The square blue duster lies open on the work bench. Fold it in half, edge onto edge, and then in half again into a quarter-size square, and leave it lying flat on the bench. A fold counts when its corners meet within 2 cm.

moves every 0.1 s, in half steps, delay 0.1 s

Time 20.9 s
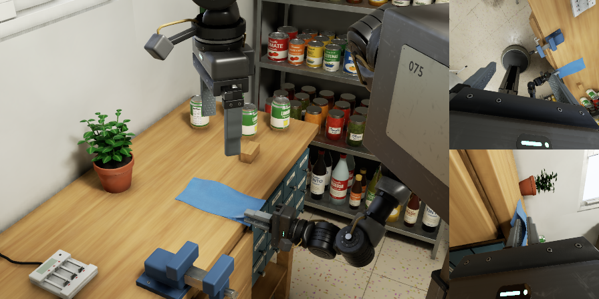C532 R517711501411500546500400500016e616667493 L500591400500600500472500596110e560505364

R545504500500476500514
R541510518500466500500
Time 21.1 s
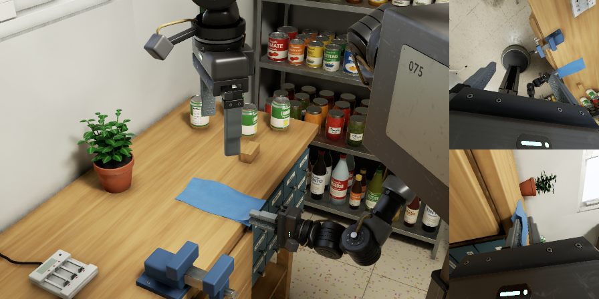C532 R521711500409501541499400500023e620665496 L500591400500600500472500596110e560505364

R535518533500460502506
R523518542500460500500
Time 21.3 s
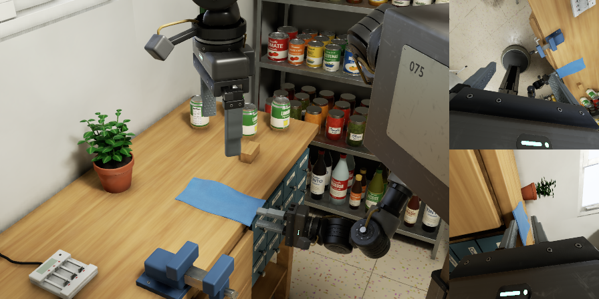C532 R525712502405500530500400500036e622661505 L500591400500600500472500596110e560505364

R515518539500464500500
R508512529500474500500
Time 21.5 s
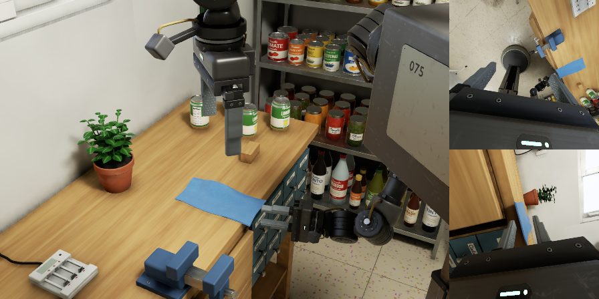C532 R527714506401500517500400500036e622658512 L500591401500600500472500596110e560505364

R504508517500484500500
R502502509500492500500
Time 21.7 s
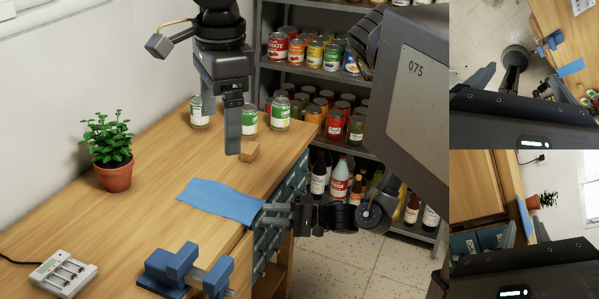C532 R528715509400500509500400500036e621657515 L500591401500600500472500596110e560505364

hold
hold
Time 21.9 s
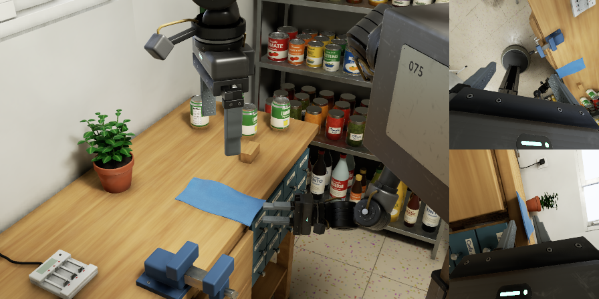C532 R528715509400500506500400501036e621657516 L500591400500600500472500596110e560505364

hold
R484502500502500500495
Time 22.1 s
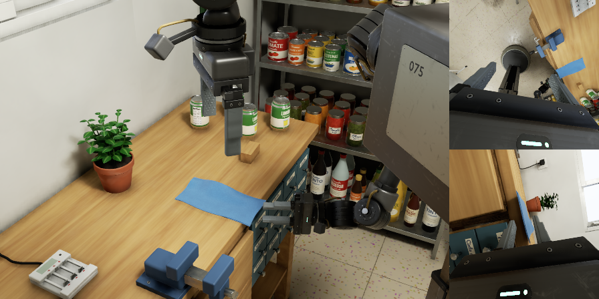C532 R528715509400500506500400501036e621657516 L500591400500600500472500596110e560505364

R467502502502500500487
R460500503
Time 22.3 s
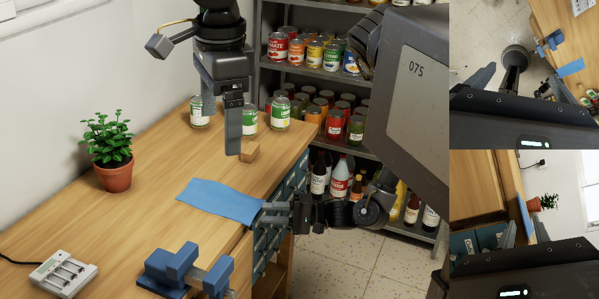C532 R525716510400500506500400500035e619658516 L500591400500600500472500596110e560505364

R467500502500500500481
R479500501
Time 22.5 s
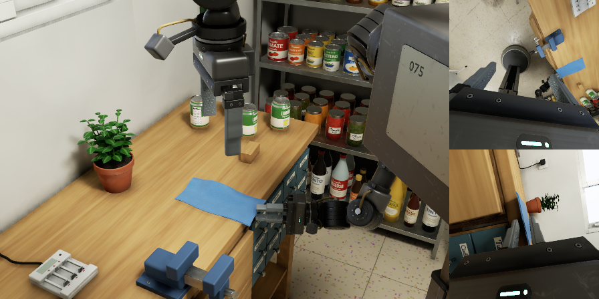C532 R522716510400500506500400500016e617659517 L500591400500600500472500596110e560505364

R487500501
hold
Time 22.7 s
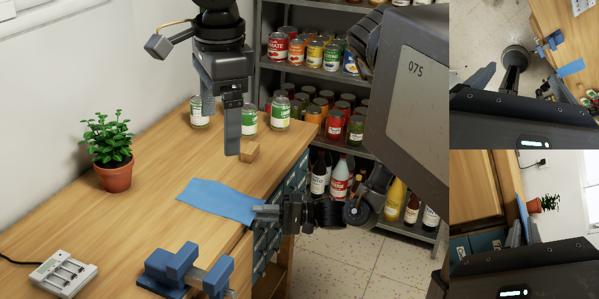C532 R520716510400500506500400500016e616659517 L500591400500600500472500596110e560505364

hold
hold
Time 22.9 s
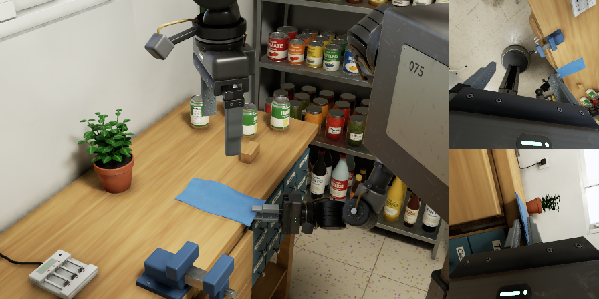C532 R520716510400500506500400500016e616659517 L500591400500600500472500596110e560505364

R498500500500500500484
hold
hold
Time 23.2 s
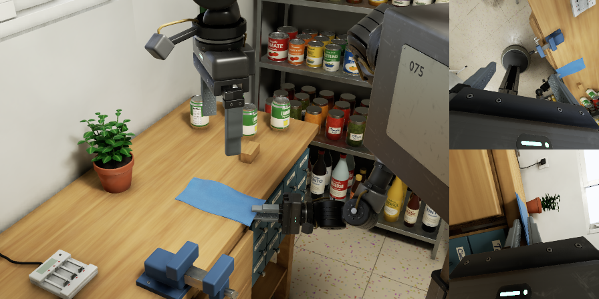C532 R520716510400500506500400500008e616659517 L500591400500600500472500596110e560505364

hold
hold
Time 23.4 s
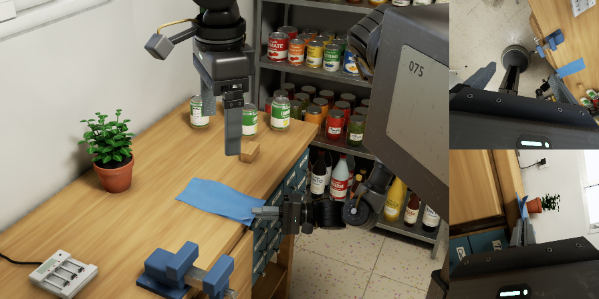C532 R520716510400500507500400500003e616659517 L500591400500600500472500596110e560505364

hold
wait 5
Re513500489
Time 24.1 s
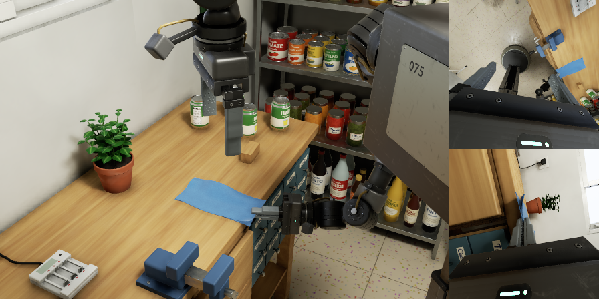C532 R520716510400500506500400500003e616659517 L500591400500600500472500596110e560505364

Re529500472
Re538500460
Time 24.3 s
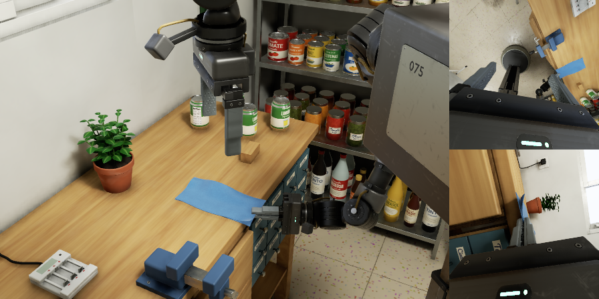C532 R520716510400500506500400500003e618659515 L500591400500600500472500596110e560505364

Re538500453
Re534502451
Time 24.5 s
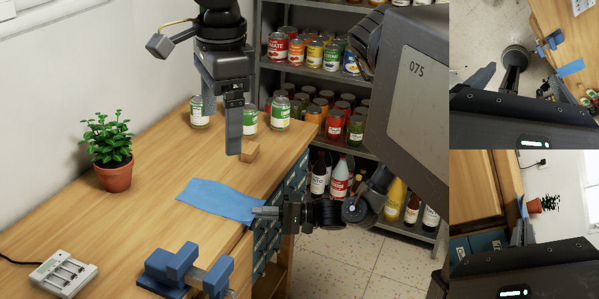C532 R520716510400500506500400500003e622659511 L501591400500600500472500596110e560505364

Re529502447
Re525504446
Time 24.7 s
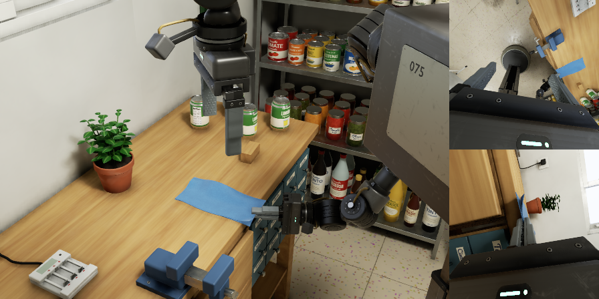C532 R520716510400500506500400500003e625659506 L500591400500600500472500596110e560505364

Re519506445
Re515508446
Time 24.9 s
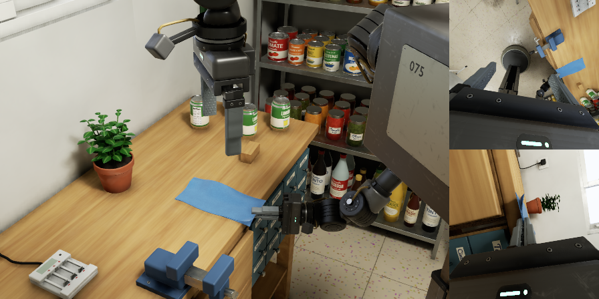C532 R520716510400500506500400500003e627660500 L500591400500600500472500596110e560505364

R498496501499500496500e515502454
R498482501493500486500e530486478
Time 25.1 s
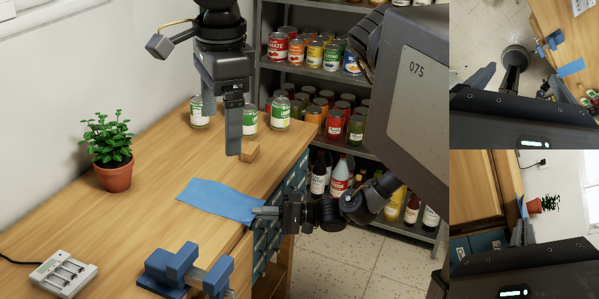C532 R520716510400500506500400500003e629660496 L500591400500600500472500596110e560505364

R495462503484500472500
R490440506474500455500
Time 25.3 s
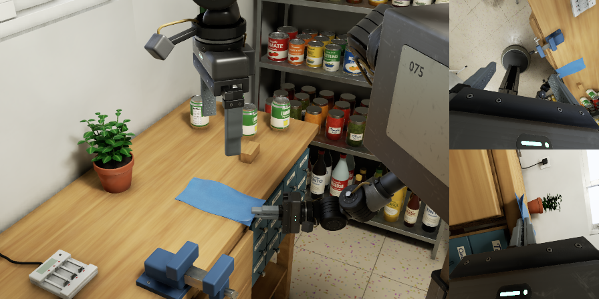C532 R520714510400507506494400503003e633657496 L500591400500600500472500596110e560506364

R486430507465500438500
R479428509463498430500
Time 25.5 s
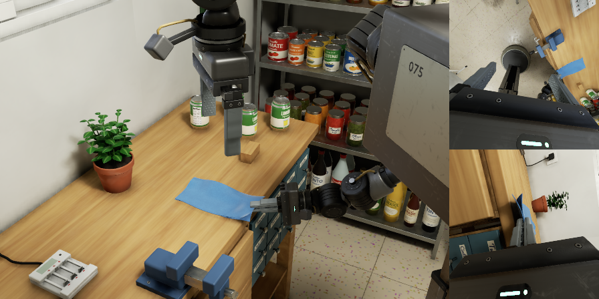C532 R519708511403523505477403512003e638651501 L500591400500600500472500596110e560506364

R474434512463498430500e472450645
R467442517465498432500e427456668
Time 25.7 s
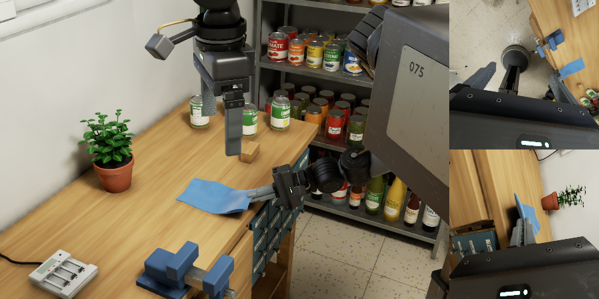C532 R517701511411546499455414524003e637646515 L501591400500600500472500596110e560506364

R464456522469500439500e386452678
R461462526473500442500e347436684
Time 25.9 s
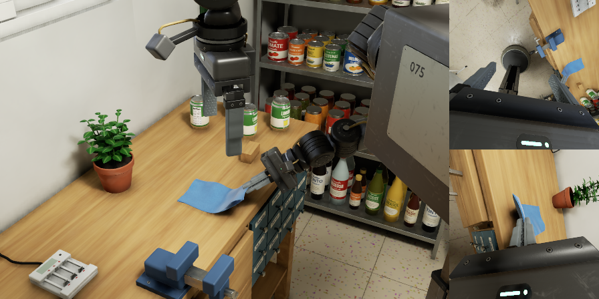C532 R513695513423563493438429533003e627642531 L501591400500600500472500596110e560505364

R457470527472500444500e315420674
R445472532470500437500e281404653
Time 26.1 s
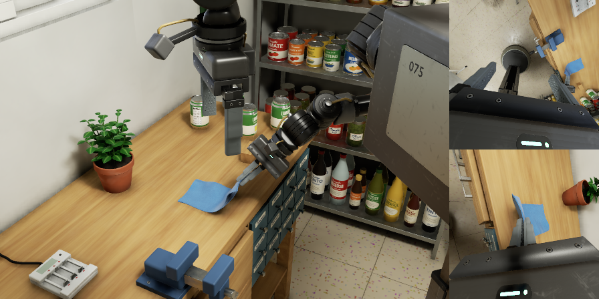C532 R510692515435575486427444538003e611635547 L500591401500600500472500596110e560505364

R433480540467500432500e266392619
R424488544465500430500e272390577
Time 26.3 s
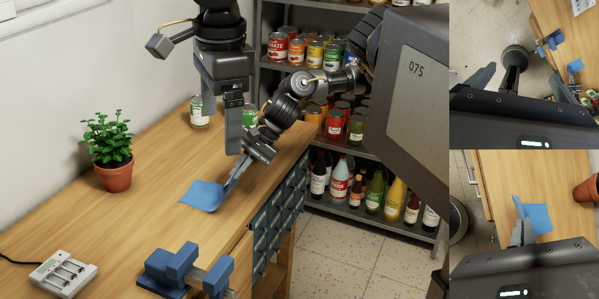C532 R504689518451585478417464543003e589626560 L501591401500600500472500596110e560505364

R426496542470502437500
R443498534478502456500
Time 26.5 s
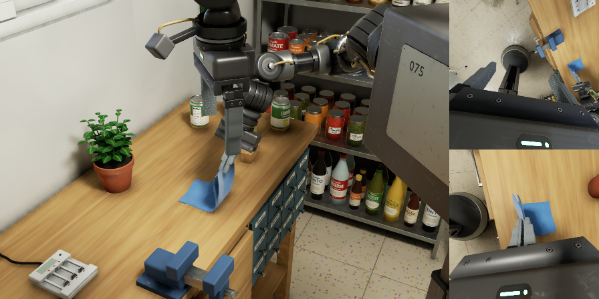C532 R497689522472590468412489545003e569616564 L500591400500600500472500596110e560505364

R461500524486502472500
R474504514490500481500e427464495
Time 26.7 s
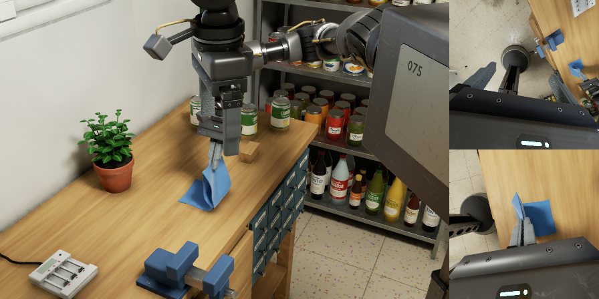C532 R491689526485591462411504546003e558611565 L500592400500600500472500596110e560505364

R476504515492500484500e430470492
R473506518490500483500e434486484
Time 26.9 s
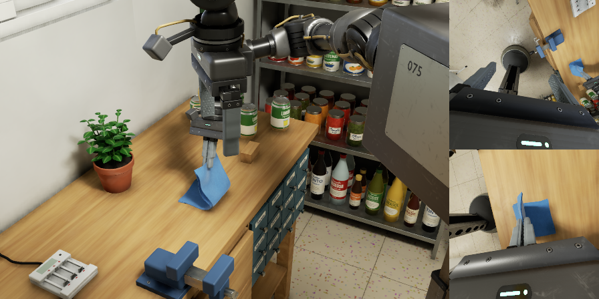C532 R489689527490591459412511546003e552608564 L500591400500600500472500596110e560505364

R471512518492500484500e436512475
R472520516492500484500e437532464
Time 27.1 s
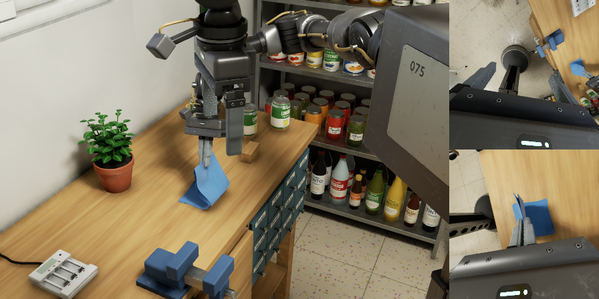C532 R486690529495590456413518546003e546608562 L501591400500600500472500596110e560505364

R474522512494500484500
R475522509492500484500
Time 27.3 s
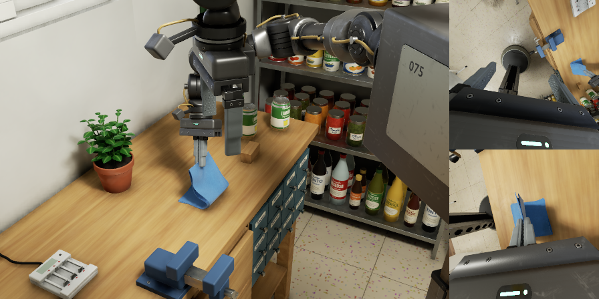C532 R484692531500589454414524545003e539612558 L500591400500600500472500596110e560505364

R476520507493498486500
R481520504495498488500
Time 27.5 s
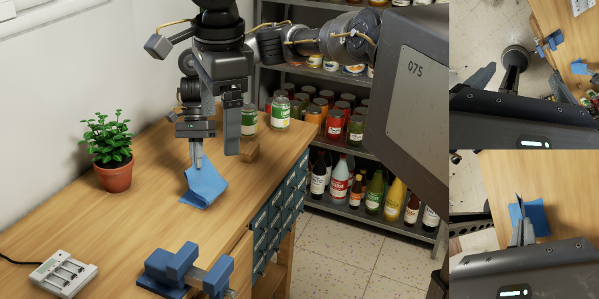C532 R481694532505587451415530544003e531614553 L500591401500600500472500596110e560505364

R486518507497500493500
R490518506497500493500
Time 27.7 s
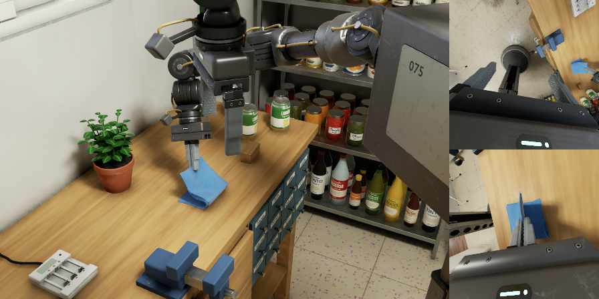C532 R480696532508586449416533543003e526613549 L500591400500600500472500596110e560505364

R496522501496500493500
R493520503497500493500
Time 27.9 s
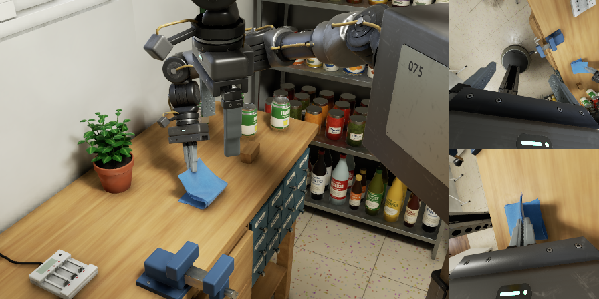C532 R479698533510585448417536543003e520613545 L500591400500600500472500596110e560505364

R490518506499502494500e443498447
R488520505499502496500e447502444
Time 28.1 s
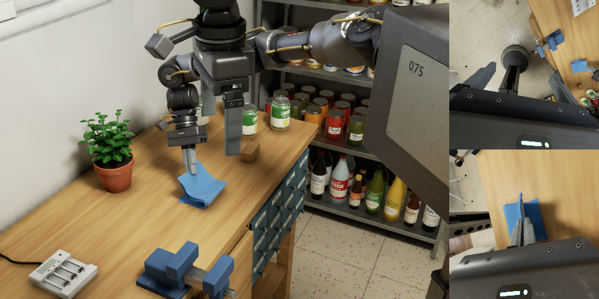C532 R478700533511584447418538543003e514613540 L500591401500600500472500596110e560505364

R490520506499502496500e453508448
R489520512499500494500e465512450
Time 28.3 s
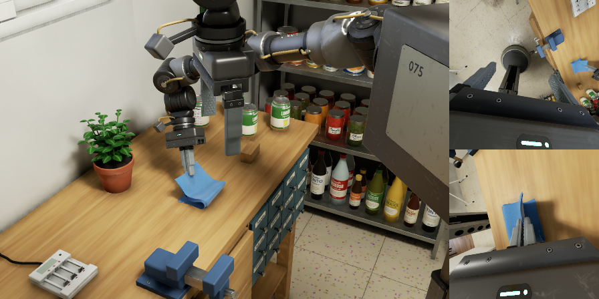C532 R477702533512584446419539543003e510614534 L500591400500600500472500596110e560505364

R487530513497498493500e479522460
R491538510496498491500e490536465
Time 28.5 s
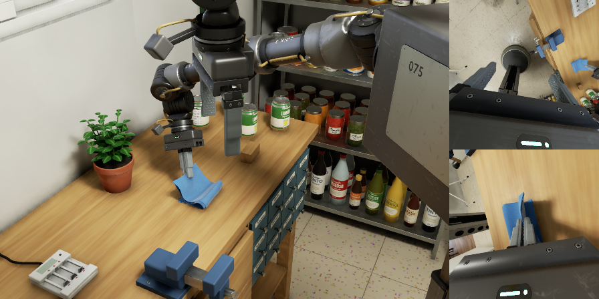C532 R475704535513583446419541543003e507615530 L500591400500600500472500596110e560505364

R499538504e501544471
R501528502499500494500e504534482
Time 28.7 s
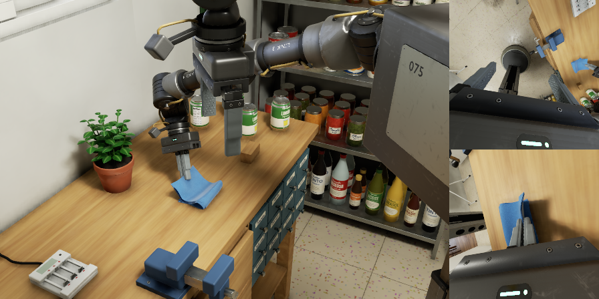C532 R474707535516582445420544541003e507619527 L500591400500600500472500596110e560505364

R504516501e506518493
hold
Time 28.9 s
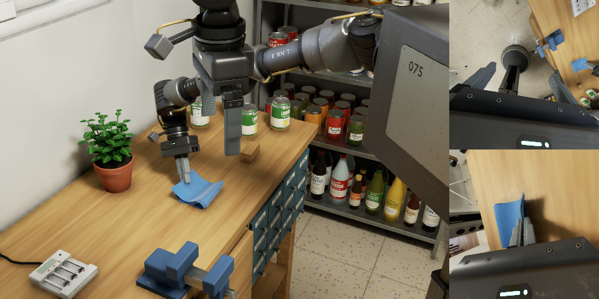C532 R474710535518581445421545541003e507621526 L500591401500600500472500596110e560506364

hold
hold
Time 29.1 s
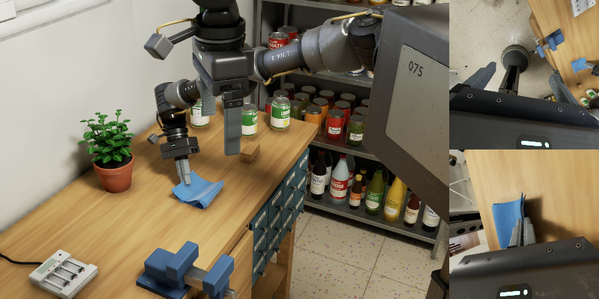C532 R474710535518581445421545541003e508622526 L500591400500600500472500596110e560505364

hold
hold
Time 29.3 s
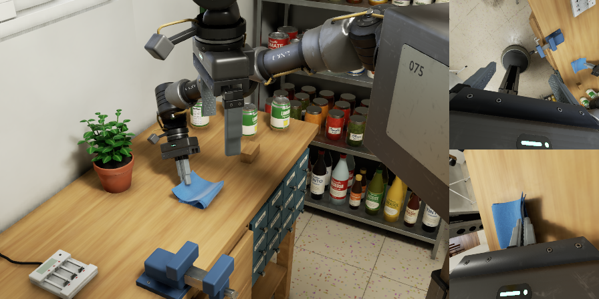C532 R474710535518582445421545541003e508622526 L500591400500600500472500596110e560505364

R509494506500498500500
R518488510
R523484507500496500500
